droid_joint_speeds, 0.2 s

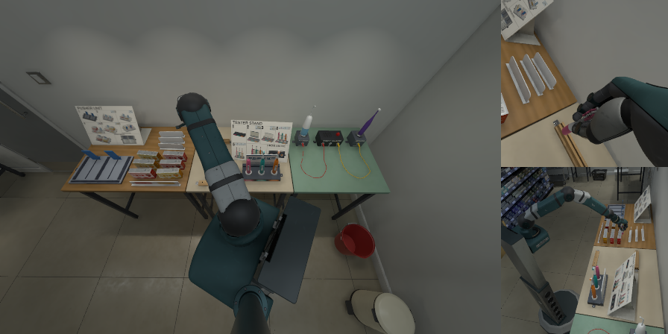R joints 37 64 72 5 2, 644 -424 289, 5 -1 -100, 78 -63 5, 0, tips 15 40 124, 24 55 125, 6 51 124. Torso joints 937. Base. Head -64 57. Camera -28 110 1055, 24 -48 -84, -90 -44 0

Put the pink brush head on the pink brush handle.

[0.00, 0.01, -0.01, 0.01, 0.00, 1.00, 0.000, 0.000, 0.000, 0.000, 0.000, 0.000, 0.000, 0.000, 0.000, 0.000, -0.274, 0.000, 0.00, 0.00, 0.00]
